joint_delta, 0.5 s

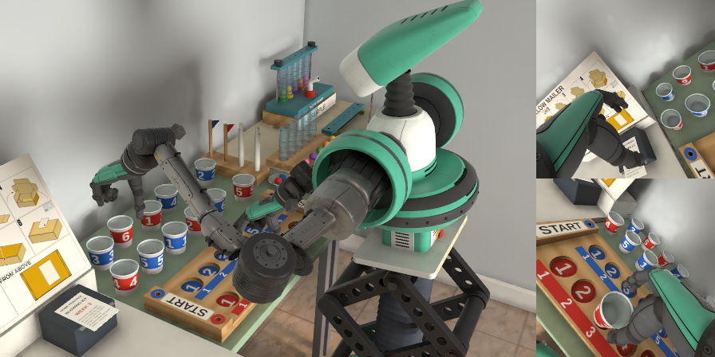R joints 55 10 -82 120 14 -98 73, 324 131 95, 1 4 -100, 94 34 3, 79, tips 15 0 125, 24 94 126, 6 94 126, -10 41 62, -22 39 57. L joints 26 80 3 110 73 -76 21, 498 413 296, 5 1 -100, -100 -1 -5, 83, tips 15 2 124, 24 -95 126, 6 -96 125, -10 -40 66, -22 -40 60. Torso joints 237. Base. Camera -324 1243 998, 43 -76 -49, -87 -50 2

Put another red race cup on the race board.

R513638609605581485443503t500499499i500502500m500502500r500500504l500500502 L704290245484291440580499t500500500i500500500m500501500r500500501l500500500 B500500500
